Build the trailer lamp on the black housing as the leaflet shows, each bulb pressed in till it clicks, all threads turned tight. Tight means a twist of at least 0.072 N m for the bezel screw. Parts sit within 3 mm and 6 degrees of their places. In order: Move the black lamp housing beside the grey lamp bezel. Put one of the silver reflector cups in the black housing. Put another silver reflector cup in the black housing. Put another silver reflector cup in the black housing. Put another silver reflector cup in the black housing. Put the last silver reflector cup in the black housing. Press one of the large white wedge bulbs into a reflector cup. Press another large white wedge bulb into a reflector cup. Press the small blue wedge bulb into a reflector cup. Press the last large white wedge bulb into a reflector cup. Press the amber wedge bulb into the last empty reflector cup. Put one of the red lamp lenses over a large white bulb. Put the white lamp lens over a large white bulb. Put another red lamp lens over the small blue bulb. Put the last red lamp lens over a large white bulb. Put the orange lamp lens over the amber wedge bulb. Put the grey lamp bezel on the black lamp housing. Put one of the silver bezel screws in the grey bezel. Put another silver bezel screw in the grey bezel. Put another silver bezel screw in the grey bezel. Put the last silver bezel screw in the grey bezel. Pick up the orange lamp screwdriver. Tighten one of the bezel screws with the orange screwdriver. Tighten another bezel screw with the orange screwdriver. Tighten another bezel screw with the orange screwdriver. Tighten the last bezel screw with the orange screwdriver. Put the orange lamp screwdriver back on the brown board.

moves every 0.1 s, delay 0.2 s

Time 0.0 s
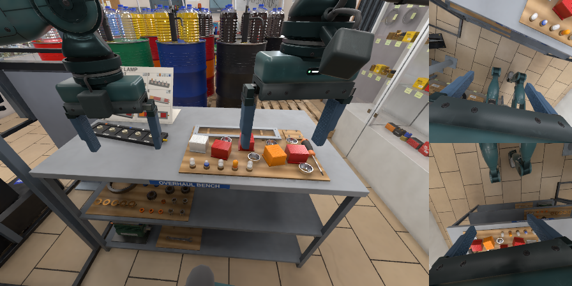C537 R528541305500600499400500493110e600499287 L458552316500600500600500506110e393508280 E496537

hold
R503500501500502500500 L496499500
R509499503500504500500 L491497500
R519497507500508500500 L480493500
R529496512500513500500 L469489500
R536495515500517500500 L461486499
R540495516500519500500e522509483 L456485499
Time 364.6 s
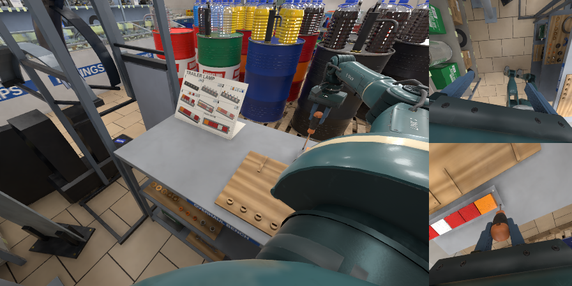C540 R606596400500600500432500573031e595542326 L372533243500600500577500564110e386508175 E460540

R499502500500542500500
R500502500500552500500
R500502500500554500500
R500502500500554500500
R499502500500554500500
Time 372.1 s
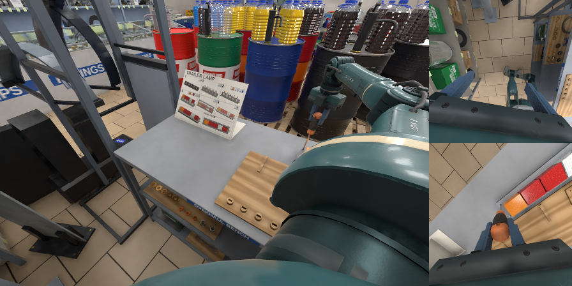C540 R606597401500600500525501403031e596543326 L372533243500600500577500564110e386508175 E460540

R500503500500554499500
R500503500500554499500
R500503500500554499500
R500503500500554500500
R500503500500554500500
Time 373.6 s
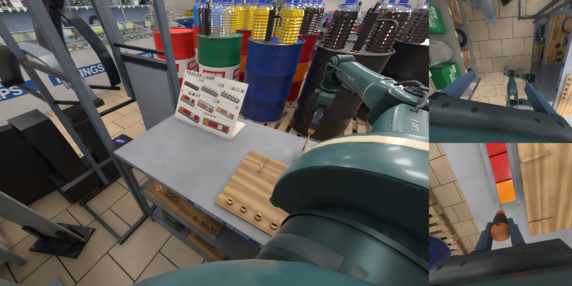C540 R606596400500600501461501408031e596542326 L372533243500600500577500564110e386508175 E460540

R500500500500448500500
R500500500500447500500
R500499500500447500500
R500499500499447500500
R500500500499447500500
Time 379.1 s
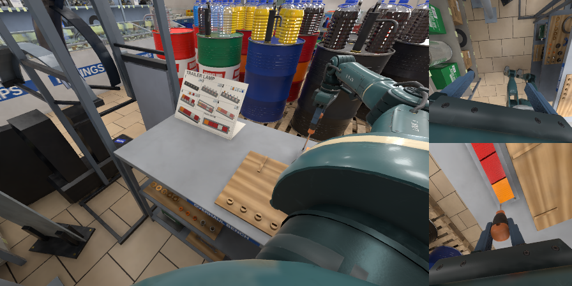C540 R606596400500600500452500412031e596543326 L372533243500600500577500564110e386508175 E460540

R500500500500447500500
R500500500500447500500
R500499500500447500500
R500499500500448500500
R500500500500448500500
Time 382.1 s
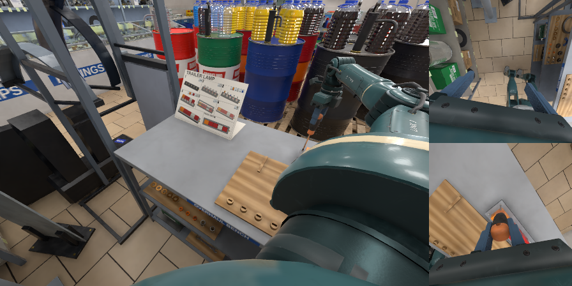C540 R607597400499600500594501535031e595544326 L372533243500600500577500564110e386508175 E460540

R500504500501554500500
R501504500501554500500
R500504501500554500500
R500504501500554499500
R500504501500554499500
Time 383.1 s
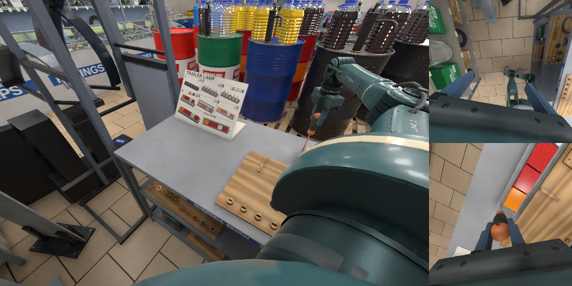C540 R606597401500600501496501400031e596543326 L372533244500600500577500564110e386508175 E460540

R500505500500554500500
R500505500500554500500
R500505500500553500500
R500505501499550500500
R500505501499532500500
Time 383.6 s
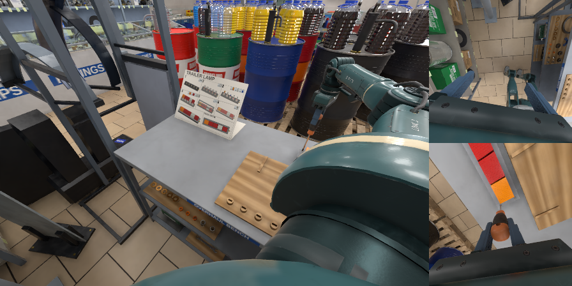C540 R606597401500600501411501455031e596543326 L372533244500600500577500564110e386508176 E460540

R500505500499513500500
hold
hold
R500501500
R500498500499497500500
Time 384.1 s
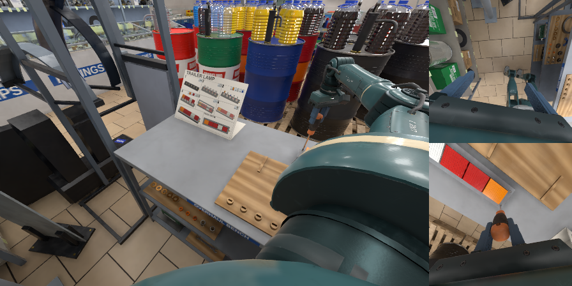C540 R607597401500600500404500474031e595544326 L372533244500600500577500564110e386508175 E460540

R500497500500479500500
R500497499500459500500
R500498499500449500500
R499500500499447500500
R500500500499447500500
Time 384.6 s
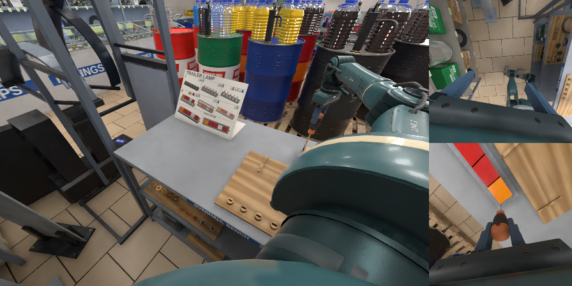C540 R606596400500600500435500424031e596543326 L372533243500600500577500564110e386508175 E460540

R500500500500447500500
R500499500500447500500
R500499500500447500500
R500500501500447500500
R500500500500447500500
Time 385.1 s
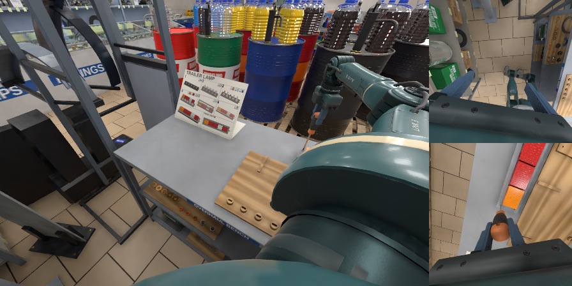C540 R606596400500600501528501404031e596543326 L372533243500600500577500564110e386508175 E460540

R500500500499448500500
R500499500499448500500
R499500500500447500500
R500500500500447500500
R501500500499447500500
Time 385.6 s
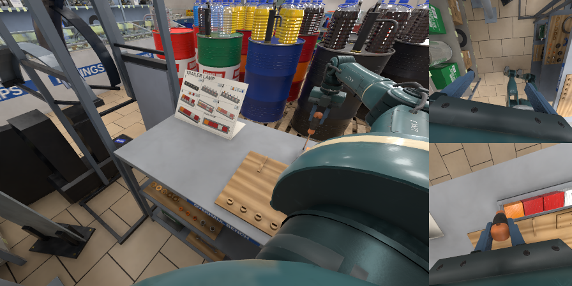C540 R606596400500600501595500470031e596543326 L372533243500600500577500564110e386508175 E460540

R500500500499447501500
R499500500500447500500
R500499500500447500500
R500499500499447500500
R500500500499447501500
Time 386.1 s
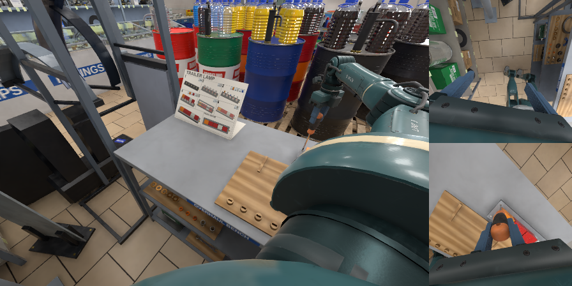C540 R606596400500600500584500555031e595543326 L372533243500600500577500564110e386508175 E460540

R500501500500447500500
R500500499500448500500
R500499499499447500500
R500500500499450500500
R500504500500469500500
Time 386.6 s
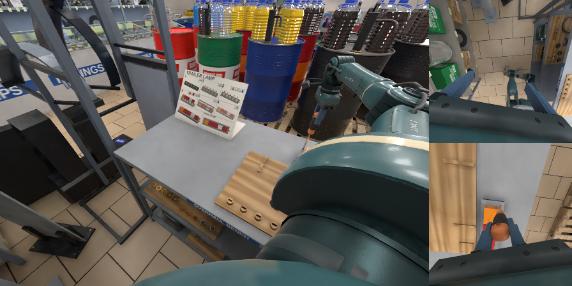C540 R606596400500600500501500600031e595544326 L372533243500600500577500564110e386508175 E460540

R500506500500492500500
R500505500500520500500
R500505501500542500500
R500505501500552500500
R500505501500553500500
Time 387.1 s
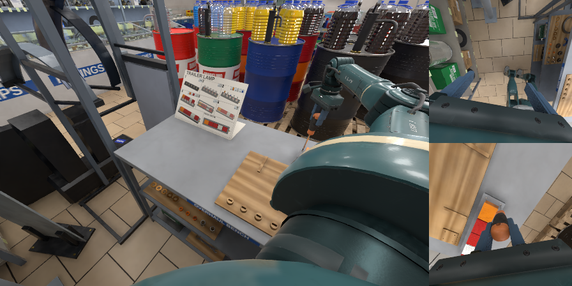C540 R607597401500600500514500599031e595544327 L372533244500600500577500564110e386508175 E460540

R499505500500554500500
R499505500500554500500
R500505501500554500500
R500505501500554500500
R500505501500554500500
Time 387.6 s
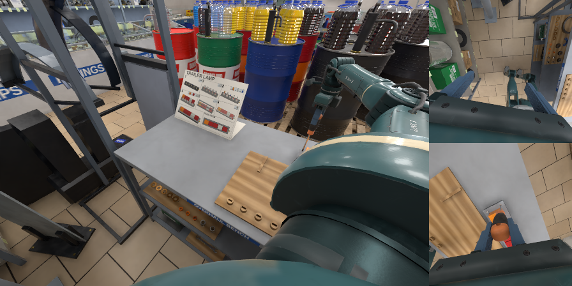C540 R607597400499600500590501544031e595544326 L372533244500600500577500564110e386508175 E460540

R500505501500554500500
R500505501500554499500
R499505501500554499500
R500505501500554499500
R500505501500554500500
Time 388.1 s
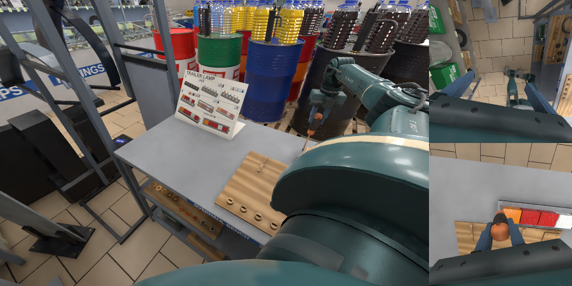C540 R606597401500600500586500450031e596544326 L372533244500600500577500564110e386508175 E460540

R500505500500554500500
R500505500500554499500
R500505500500554499500
R500505500500554499500
R501505500500554500500
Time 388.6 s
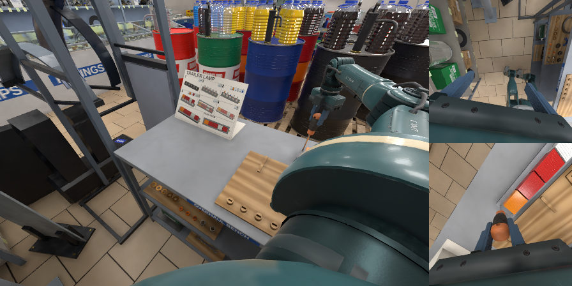C540 R606597401500600501516501401031e596543326 L372533244500600500577500564110e386508175 E460540

R501505500500554500500
R500505501500554500500
R500505501500554499500
R500505500500554499500
R500505500500550500500
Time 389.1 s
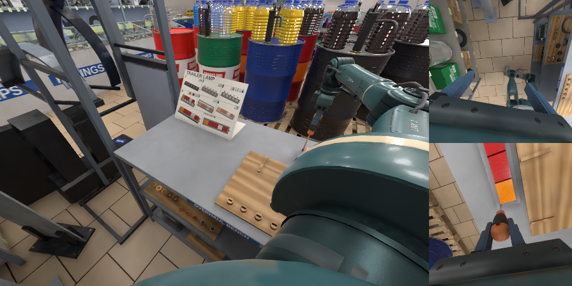C540 R607597401500600501427501432031e596543326 L372533244500600500577500564110e386508175 E460540

R500501500500532500500
R500498500499509500500
R500497500499481500500
R500498500499460500500
R500499500500450500500
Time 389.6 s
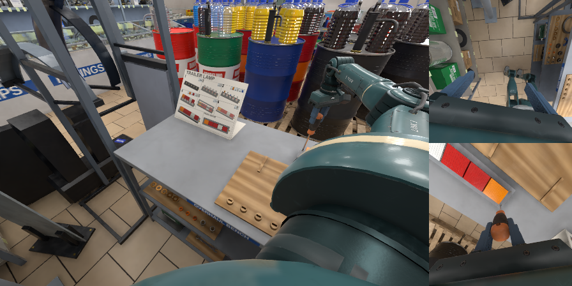C540 R606597400500600500408500461031e595544326 L372533243500600500577500564110e386508175 E460540

R500500500500447500500
R500500500500447500500
R500500500499447500500
R500499500499447500500
R500500500500447500500
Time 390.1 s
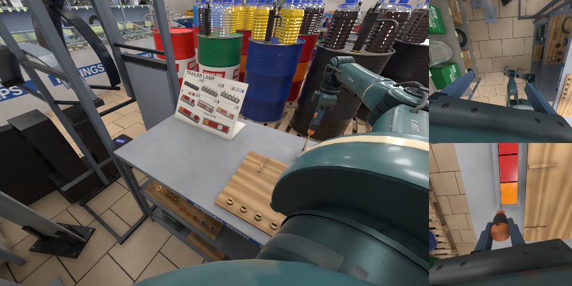C540 R606597400500600500479500402031e595543326 L372533243500600500577500564110e386508175 E460540

R500500500500447500500
R500499500500447500500
R500499500499447500500
R500500500499448500500
R500500500500448501500
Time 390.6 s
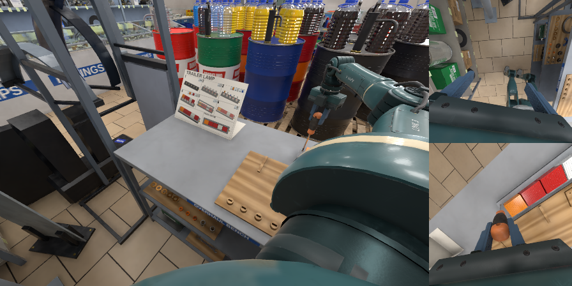C540 R606596400500600500577500436031e596543326 L372533243500600500577500564110e386508175 E460540

R500500500500447500500
R500500500500447500500
R499500500499451500500
R500500500499469500500
R500500500500488500500
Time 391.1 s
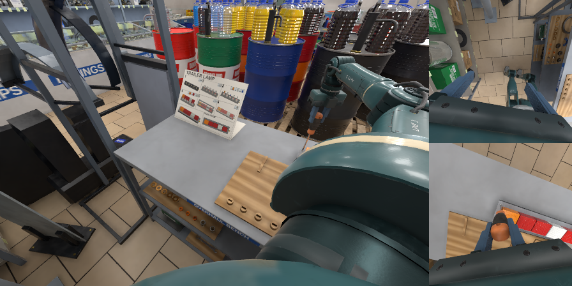C540 R606597400500600500599500516031e595543326 L372533243500600500577500564110e386508175 E460540

hold
hold
R500503500
R500507500500503500500
R500506501500520500500
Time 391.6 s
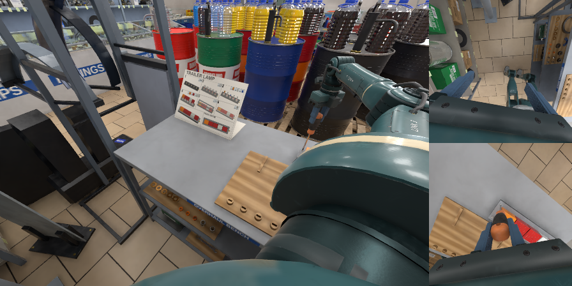C540 R606597400500600500597500526031e595544326 L372533243500600500577500564110e386508175 E460540

R500505501500538500500
R500505501500547500500
R500505501501548500500
R500505501500549499500
R500505501500549499500
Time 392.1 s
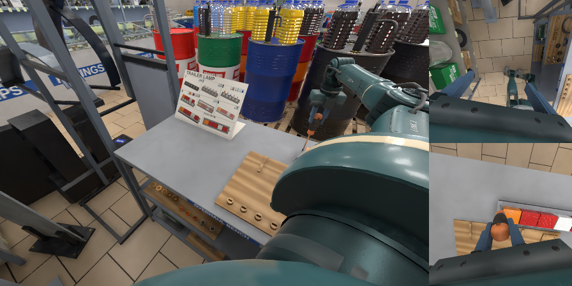C540 R606597400499600501590501456031e596543326 L372533244500600500577500564110e386508176 E460540

R500505501500549500500
R501505501500549500500
R500505501500549500500
R500505500500546499500
R500505500500530499500
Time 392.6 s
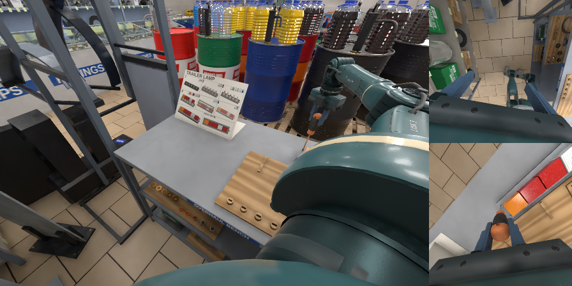C540 R606597401500600501522501403031e596544326 L372533244500600500577500564110e386508175 E460540

hold
hold
hold
R501505501500498500500
R501505501500496500500
R500504501
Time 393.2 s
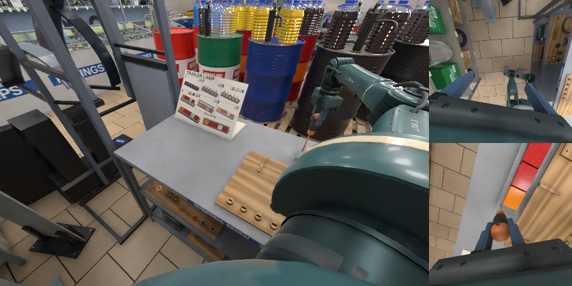C540 R606597400500600501507501400031e596543326 L372533244500600500577500564110e386508175 E460540

R500503501
R500499501500499500500
R501494501
R500490500500500500500
R500487500
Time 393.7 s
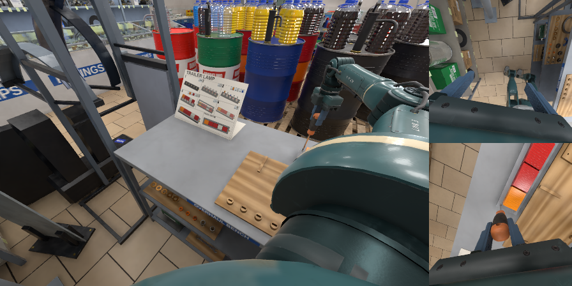C540 R606597400500600501510501401031e596543326 L372533243500600500577500564110e386508175 E460540

R500478500
R500470500
R499470499
R499478499
R500489500
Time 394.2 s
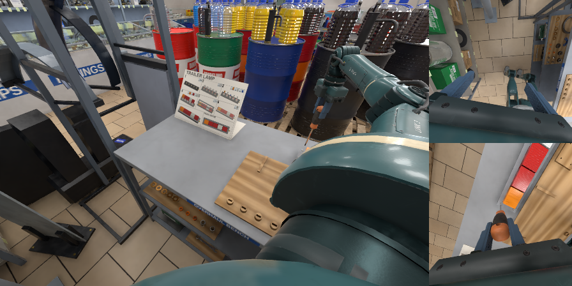C540 R606584400500600501510501400031e595543327 L372533243500600500577500564110e386507175 E460540

hold
hold
R500500500
hold
B499499499
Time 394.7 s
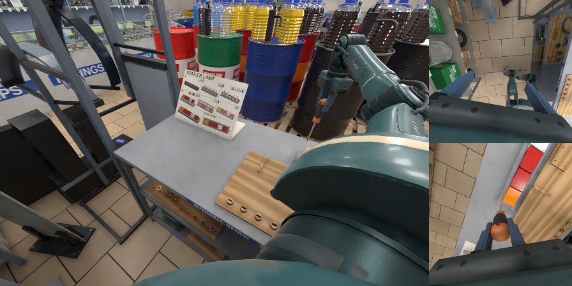C540 R606581400500600501510501400031e594543328 L372533243500600500577500564110e386508175 E460540

B492497489
B481493472
B469489454
B462486445
B462486445
B469488455
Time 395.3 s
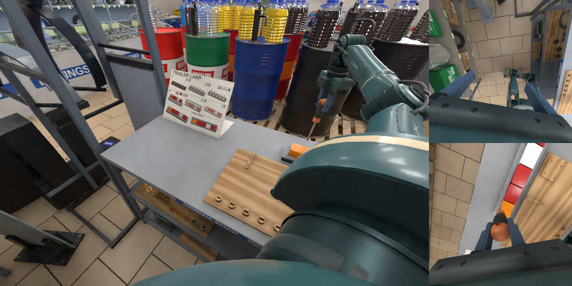C540 R606581400500600501510501400031e594543328 L372533243500600500577500564110e386508175 E460540

B481493471
hold
R497499501499500499500
hold
hold
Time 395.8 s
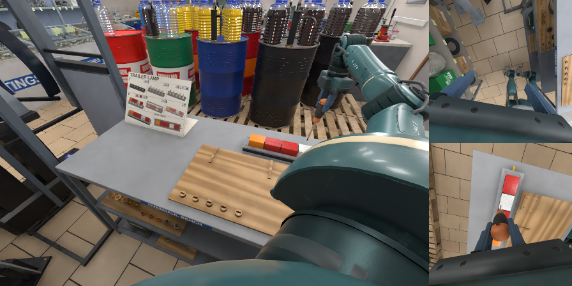C540 R606581401500600501510501400031e592543328 L372533243500600500577500564110e386508175 E460540

R502500499
hold
hold
hold
hold
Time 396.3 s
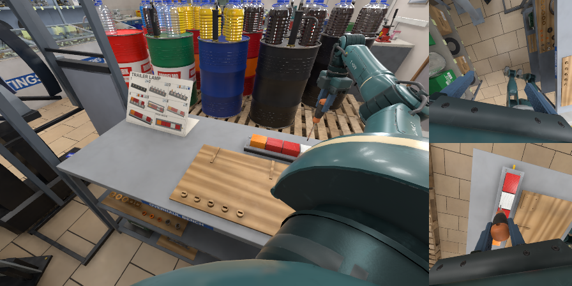C540 R606581400500600500510500400031e593543328 L372533243500600500577500564110e386508175 E460540

R495500501500498500500
R487501502500495500500
R474503504500491500500
R463504506500487500500
R454504508500483501500
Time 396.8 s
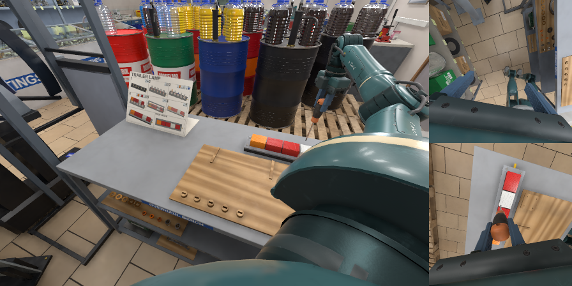C540 R602582401501600500515500401031e593544328 L372533243500600500577500564110e386508175 E460540

R450504509500481501500
R450502509500482500500
R450501508500482500500
R449500508500481501500
R449500508500481501500
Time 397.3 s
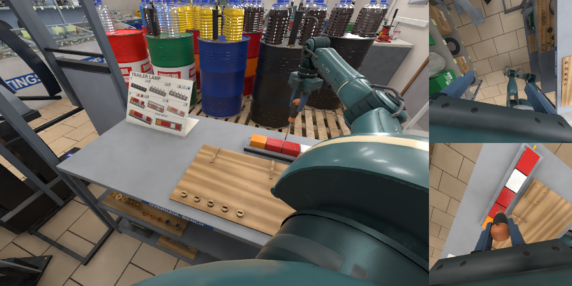C540 R575584406500600500548500412031e585550334 L372533243500600500577500564110e386508175 E460540

R450500509500482500500
R450500509500482500500
R453503508500483501500
R458507507500485501500
R470515505500489500500
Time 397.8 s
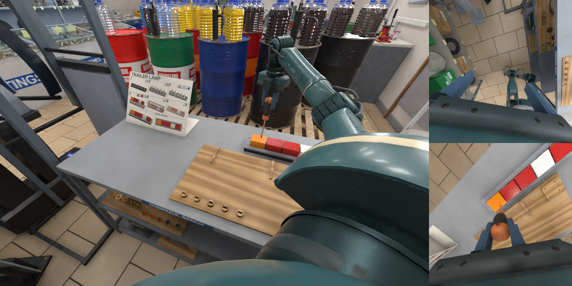C540 R550584410500600500573500431031e569553342 L372533243500600500577500564110e386508175 E460540

R482521503500493500500
R492519501
R498512500500495500500
R500505500501477500500
R501502500500457500500
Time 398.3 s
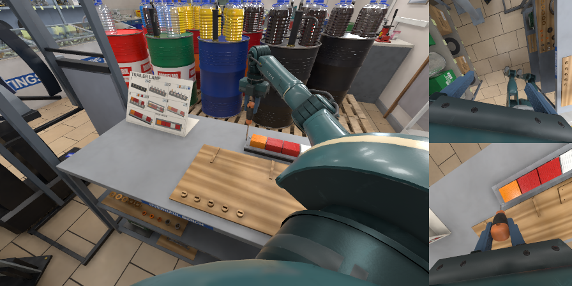C540 R539592412499600500582501443031e564556343 L372533243500600500577500564110e386508175 E460540

R501500500500447500500
R500499500500445500500
R500499500500445500500
R500499499499445500500
R500500500499445500500
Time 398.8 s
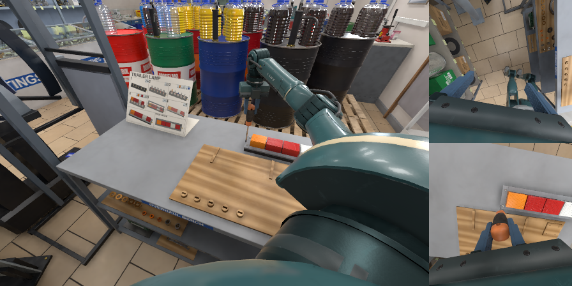C540 R539593412500600500597500523031e566554343 L372533243500600500577500564110e386508175 E460540

R500500500499445500500
R500500500500445500500
R500499500500445501500
R500499500499444501500
R501499500499444500500e498500501
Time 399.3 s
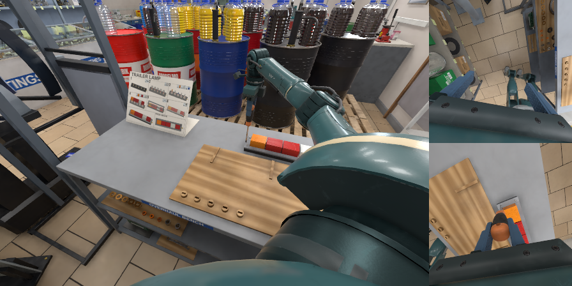C540 R539593411500600500531500595031e566552343 L372533243500600500577500564110e386508175 E460540

R500500500500445500500
R500500500500445500500
R500499500500444500500
R500499500499445500500
R500500500499445500500
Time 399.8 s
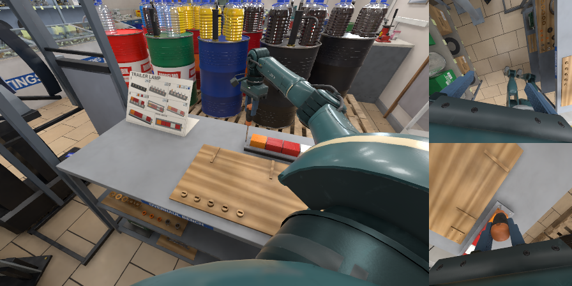C540 R539593412500600500435500576031e566551343 L372533243500600500577500564110e386507175 E460540

R500500500500448500500
R500500500500467500500
R500499500500488500500
hold
hold
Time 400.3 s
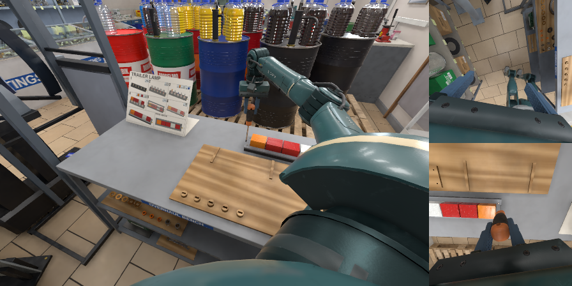C540 R539593412500600500400501505031e567550343 L372533243500600500577500564110e386507175 E460540

hold
hold
R500500500
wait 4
R499500500
hold
hold
hold
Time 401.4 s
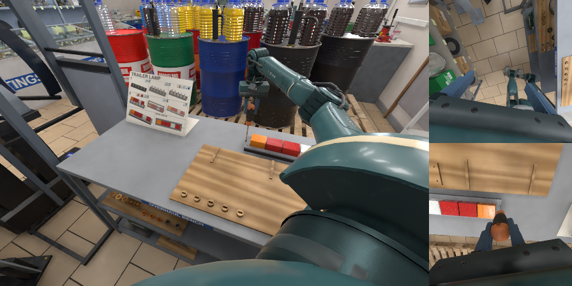C540 R539593412501600500400501505031e567550343 L372533243500600500577500564110e386507175 E460540

R501500499500501500500
R502501498500503500500
R504504497500505500500
R505506496500506500500
R504506497500505500500
R502506498500503500500
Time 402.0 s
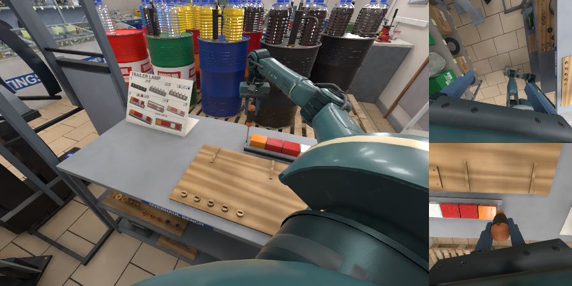C540 R540594410501600500401501512031e569551342 L372533243500600500577500564110e386507175 E460540

R501505499
R500503500500504500500
R500502500500523501500
R500502500500543501500
R500502500500553500500
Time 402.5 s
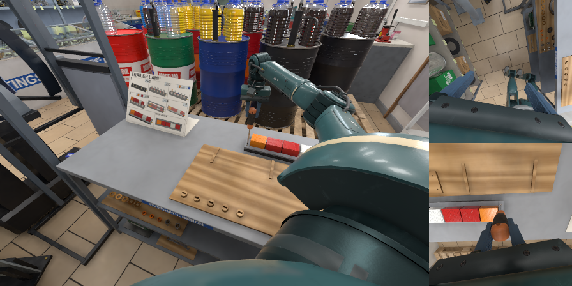C540 R541596410501600500404501528031e570552342 L372533244500600500577500564110e386507175 E460540

R499502500500556500500
R499502500500556500500
R500502500500556500500
R500502500501556500500
R499502500501556500500
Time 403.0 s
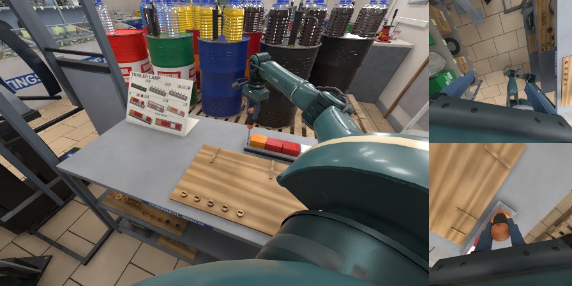C540 R541596410500600499482501598031e569552342 L372533243500600500577500564110e386507175 E460540

R499503500500555500500
R499503500500555501500e498507499
R500503500501556501500
R499503500500556501500
R499503500500555500500
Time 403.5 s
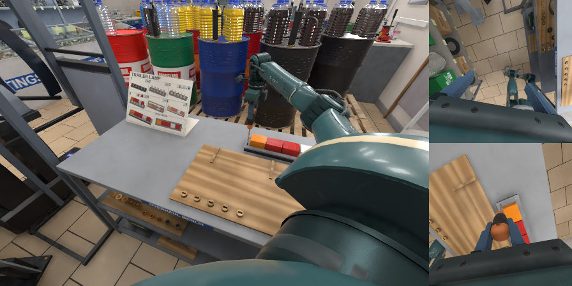C540 R541596410500600500568500574031e569555342 L372533244500600500577500564110e386508175 E460540

R499503500500555500500
R499503500500556501500
R499503500500556501500
R499503500500555500500
R499503500500555500500
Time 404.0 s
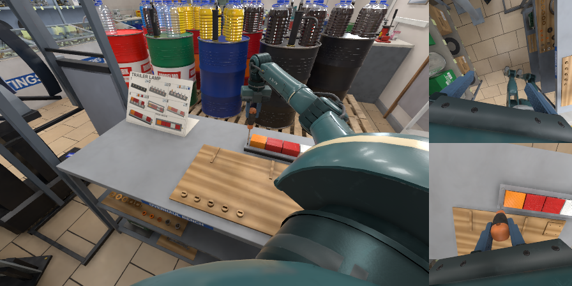C540 R541596410500600500596500471031e568556342 L372533243500600500577500564110e386508175 E460540

R499503500500556500500
R499503500500556500500
R500503500501556500500
R500503500501556501500
R500503500500556501500e496508499
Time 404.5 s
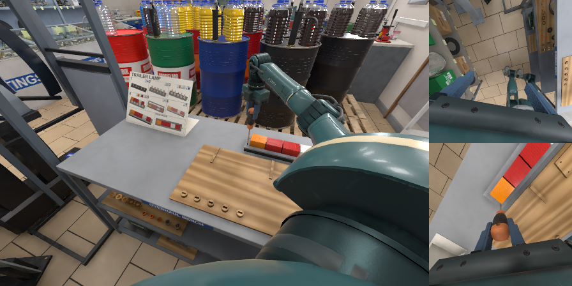C540 R541596410500600501524501403031e567558342 L372533243500600500577500564110e386508175 E460540

R499503500500555500500
R499503500500555500500
R500503500500552500500
R500503500500533500500
R500503500500513500500
